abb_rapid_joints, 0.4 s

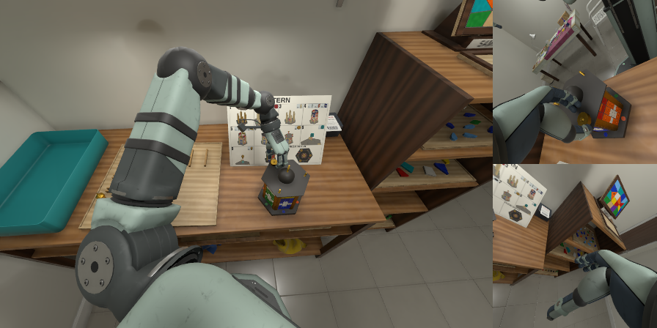R joints 169 53 58 123 79 -21 -24, 404 -252 422, 1 0 -100, 100 0 1, 81, tips 13 -10 103, 18 89 104, 3 90 105, -11 90 102. L joints 123 19 7 79 -32 -60 -95, 505 178 174, 0 0 -100, 37 93 -1, 34, tips 13 -16 104, 20 -62 105, 5 -62 105, -8 -33 55. Torso joints 739. Base. Head 33 53. Camera 116 40 684, 51 33 -80, 55 -84 0
T_ROB_R: MoveAbsJ [169.2,53.0,57.8,123.4,79.0,-21.1,-24.5], vmax, fine, tool0;
T_ROB_R: g_MoveTo 80.6;
T_ROB_R: Set_thumb [12.5,-10.3,103.3];
T_ROB_R: Set_index [17.8,89.0,104.3];
T_ROB_R: Set_middle [3.3,89.6,105.3];
T_ROB_R: Set_ring [-10.6,89.9,102.2];
T_ROB_L: MoveAbsJ [122.9,18.8,6.9,79.0,-32.0,-59.8,-95.3], vmax, fine, tool0;
T_ROB_L: g_MoveTo 33.7;
T_ROB_L: Set_thumb [12.9,-16.0,104.3];
T_ROB_L: Set_index [20.1,-62.2,105.5];
T_ROB_L: Set_middle [5.3,-62.4,105.3];
T_ROB_L: Set_ring [-8.2,-33.5,55.0];
Set_torso [739.3];
Set_base [0.0,0.0,0.0];
Set_head [33.1,52.7];

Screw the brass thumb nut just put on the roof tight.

T_ROB_R: MoveAbsJ [169.1,53.0,57.7,123.3,79.0,-21.0,-24.6], vmax, fine, tool0;
T_ROB_L: MoveAbsJ [126.6,20.6,5.4,86.9,-28.1,-47.5,-89.0], vmax, fine, tool0;
T_ROB_L: g_MoveTo 33.8;
T_ROB_L: Set_thumb [12.7,-16.1,104.3];
T_ROB_L: Set_index [20.1,-62.4,105.4];
T_ROB_L: Set_middle [5.3,-62.2,105.4];
T_ROB_L: Set_ring [-8.3,-33.8,54.7];
